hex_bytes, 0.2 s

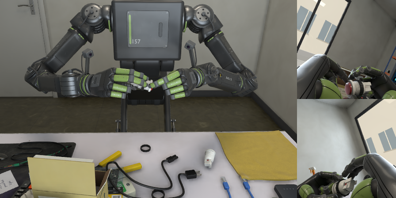R -17 255 650, 97 22 3, 16 -60 -79, 42, tips 16 18 124, 23 75 125, 6 76 125, -10 40 66, -21 39 59. L 13 261 651, -94 23 -26, -14 43 89, 15, tips 16 -25 124, 16 -66 125, 7 -45 63, -10 -43 56, -22 -42 51. Camera 499, 0 42 91, 100 -1 0

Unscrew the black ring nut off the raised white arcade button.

7F88058007FA80D80F8E88008008008008008008008008008008008008008008007FC7F97FE800800800FF5800800800800800800800800800800800800800800800
